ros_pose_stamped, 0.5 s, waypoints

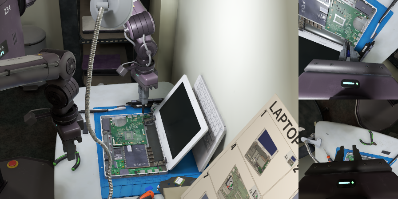R 365 -161 150, 0 0 -100, -64 77 0, 26. L 503 179 117, 0 0 -100, -65 76 0, 11. Base. Camera 718 -893 916, -14 79 -59, 98 21 4
right_pose: {position: {x: 0.3652, y: -0.1614, z: 0.1501}, orientation: {x: -0.342, y: 0.940, z: 0.000, w: 0.000}}
right_gripper: {position: 0.0265}
left_pose: {position: {x: 0.5031, y: 0.1790, z: 0.1171}, orientation: {x: -0.348, y: 0.938, z: -0.001, w: 0.002}}
left_gripper: {position: 0.0105}
base: {forward: 0.0000, left: 0.0000, turn_left: 0.000}

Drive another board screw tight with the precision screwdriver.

right_pose: {position: {x: 0.3655, y: -0.1613, z: 0.1500}, orientation: {x: -0.342, y: 0.940, z: 0.000, w: 0.000}}
left_pose: {position: {x: 0.5018, y: 0.1804, z: 0.1129}, orientation: {x: 0.234, y: 0.972, z: 0.000, w: 0.004}}
left_gripper: {position: 0.0000}
base: {forward: 0.0001, left: 0.0001, turn_left: 0.000}
